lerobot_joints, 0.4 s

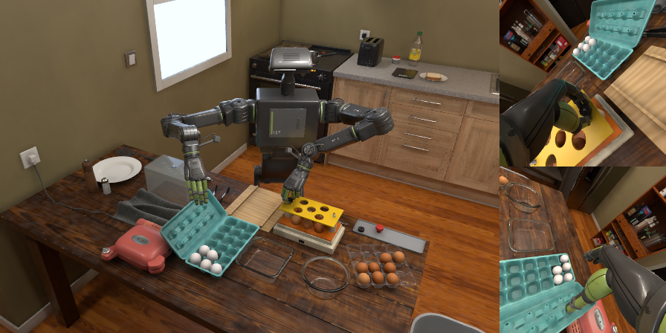R joints 78 69 -61 98 -98 71 -169, 524 -351 1055, 0 1 -100, 95 30 0, 96, tips 15 -12 123, 21 106 124, 4 106 125, -13 107 122, -28 104 102. L joints 108 25 -123 127 46 -46 82, 380 2 922, -1 0 -100, -75 66 1, 20, tips 16 -28 124, 24 -63 125, 6 -63 125, -9 -41 58, -21 -40 52. Torso joints 421. Base. Camera 1745 -165 1910, -86 0 -52, -1 100 1
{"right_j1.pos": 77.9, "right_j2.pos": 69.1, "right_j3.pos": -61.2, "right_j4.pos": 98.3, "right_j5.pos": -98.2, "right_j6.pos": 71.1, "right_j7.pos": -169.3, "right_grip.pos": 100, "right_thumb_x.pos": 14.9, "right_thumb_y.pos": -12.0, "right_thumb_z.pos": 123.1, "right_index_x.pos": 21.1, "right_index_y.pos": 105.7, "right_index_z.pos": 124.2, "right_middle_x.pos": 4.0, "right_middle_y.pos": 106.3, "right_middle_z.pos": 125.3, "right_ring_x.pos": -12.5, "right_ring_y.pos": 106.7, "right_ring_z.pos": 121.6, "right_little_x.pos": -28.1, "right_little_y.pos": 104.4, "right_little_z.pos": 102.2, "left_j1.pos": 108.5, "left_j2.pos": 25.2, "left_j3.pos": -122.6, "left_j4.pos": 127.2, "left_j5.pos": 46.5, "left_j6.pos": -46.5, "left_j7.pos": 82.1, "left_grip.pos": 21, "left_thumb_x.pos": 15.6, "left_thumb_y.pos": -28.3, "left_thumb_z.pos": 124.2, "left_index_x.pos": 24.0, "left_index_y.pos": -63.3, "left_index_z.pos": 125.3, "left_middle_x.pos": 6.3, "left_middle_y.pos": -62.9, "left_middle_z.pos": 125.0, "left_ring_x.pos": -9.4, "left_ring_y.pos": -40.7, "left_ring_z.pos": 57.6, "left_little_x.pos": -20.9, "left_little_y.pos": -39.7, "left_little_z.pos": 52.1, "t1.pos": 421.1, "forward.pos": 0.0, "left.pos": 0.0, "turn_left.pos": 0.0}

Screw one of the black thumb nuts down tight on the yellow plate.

{"right_j1.pos": 77.9, "right_j2.pos": 69.3, "right_j3.pos": -61.1, "right_j4.pos": 98.5, "right_j5.pos": -98.2, "right_j6.pos": 71.1, "right_j7.pos": -169.2, "right_grip.pos": 100, "right_thumb_x.pos": 14.9, "right_thumb_y.pos": -12.0, "right_thumb_z.pos": 123.1, "right_index_x.pos": 21.1, "right_index_y.pos": 105.6, "right_index_z.pos": 124.3, "right_middle_x.pos": 3.9, "right_middle_y.pos": 106.3, "right_middle_z.pos": 125.3, "right_ring_x.pos": -12.6, "right_ring_y.pos": 106.7, "right_ring_z.pos": 121.6, "right_little_x.pos": -28.2, "right_little_y.pos": 104.3, "right_little_z.pos": 102.2, "left_j1.pos": 120.7, "left_j2.pos": 19.5, "left_j3.pos": -138.8, "left_j4.pos": 119.6, "left_j5.pos": 67.8, "left_j6.pos": -10.6, "left_j7.pos": 43.4, "left_grip.pos": 5, "left_thumb_x.pos": 16.7, "left_thumb_y.pos": -44.3, "left_thumb_z.pos": 119.5, "left_index_x.pos": 22.5, "left_index_y.pos": -54.0, "left_index_z.pos": 122.4, "left_middle_x.pos": 6.0, "left_middle_y.pos": -54.0, "left_middle_z.pos": 121.3, "left_ring_x.pos": -10.0, "left_ring_y.pos": -41.2, "left_ring_z.pos": 57.0, "left_little_x.pos": -20.7, "left_little_y.pos": -40.2, "left_little_z.pos": 51.6, "t1.pos": 421.8, "forward.pos": -0.1, "left.pos": -0.2, "turn_left.pos": 0.0}
